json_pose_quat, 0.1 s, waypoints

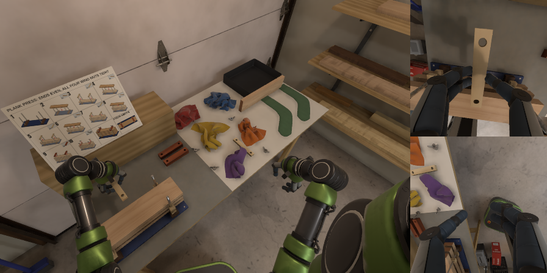R 390 -370 253, 14 0 -99, -90 -42 -13, 40, tips 0 -29 146, 12 28 147, -12 28 147. L 518 290 189, 3 6 -100, 53 -85 -4, 19, tips 0 19 145, 12 -17 146, -12 -17 146. Base. Camera 106 -14 977, 60 -11 -79, -18 -98 0
{"right": {"position": [0.390, -0.370, 0.253], "rotation": [0.038, -0.841, 0.537, -0.059], "gripper": 0.040, "thumb": [0.000, -0.029, 0.146], "index": [0.012, 0.028, 0.147], "middle": [-0.012, 0.028, 0.147]}, "left": {"position": [0.518, 0.290, 0.189], "rotation": [0.027, -0.961, -0.276, -0.021], "gripper": 0.019, "thumb": [0.000, 0.019, 0.145], "index": [0.012, -0.017, 0.146], "middle": [-0.012, -0.017, 0.146]}, "base": [0.000, 0.000, 0.000]}

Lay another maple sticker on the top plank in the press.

{"right": {"rotation": [0.037, -0.843, 0.533, -0.060]}, "left": {"position": [0.495, 0.202, 0.225], "rotation": [0.028, -0.958, -0.283, -0.018], "gripper": 0.004, "thumb": [0.000, 0.006, 0.140], "index": [0.012, -0.008, 0.143], "middle": [-0.012, -0.008, 0.143]}}
